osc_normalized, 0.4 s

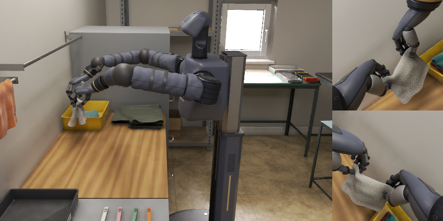R 649 -273 214, 12 16 -98, 94 30 17, 8, tips 18 41 122, 21 63 125, 4 64 124, -13 61 122, -27 63 109. L 620 -158 212, 33 -11 -94, -92 20 -35, 7, tips 14 -40 122, 22 -62 125, 4 -64 124, -13 -61 121, -28 -61 109. Base. Camera 402 1442 731, -13 -93 -33, -99 14 1

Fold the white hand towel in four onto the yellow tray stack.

[0.000, 0.000, 0.000, 0.000, 0.000, 0.000, 1.00, 0.000, 0.000, 0.000, 0.000, 0.000, 0.000, 0.000, 0.000, 0.000, 0.000, 0.000, 0.000, 0.000, 0.000, 0.000, 0.000, 0.000, 0.000, 0.000, 0.000, 0.000, 1.00, 0.000, 0.000, 0.000, 0.000, 0.000, 0.000, 0.000, 0.000, 0.000, 0.000, 0.000, 0.000, 0.000, 0.000, 0.000, 0.000, 0.000, 0.000]
